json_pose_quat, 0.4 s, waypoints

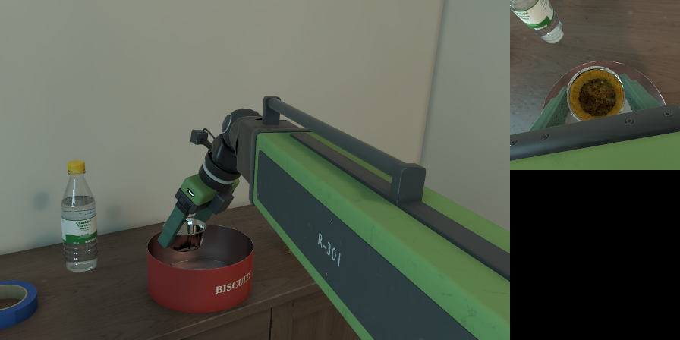R 438 -593 96, 48 -21 -85, -39 -92 0, 77. Camera 169 246 487, 15 -95 -29, -98 -17 5
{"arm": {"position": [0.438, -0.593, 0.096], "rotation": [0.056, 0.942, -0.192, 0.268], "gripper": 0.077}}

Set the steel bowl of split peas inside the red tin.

{"arm": {"position": [0.438, -0.594, 0.048], "rotation": [0.056, 0.943, -0.192, 0.265], "gripper": 0.069}}
